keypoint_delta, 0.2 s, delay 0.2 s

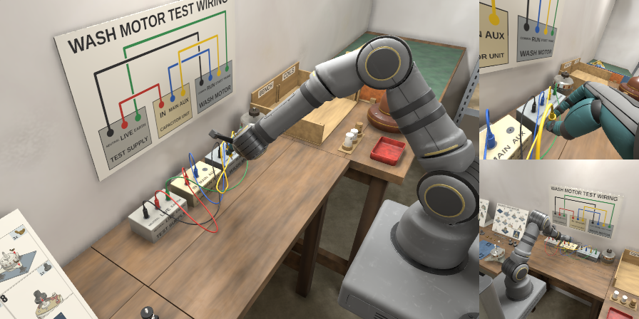R -29 570 816, -46 82 34, 41 -14 90, 1, tips 12 29 104, 13 48 105, 5 37 54. Base. Camera 742, 0 60 80, 100 0 0

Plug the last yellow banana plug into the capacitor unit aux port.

R435520548476477514477483504t501509497i501491497m500501499 B500500500
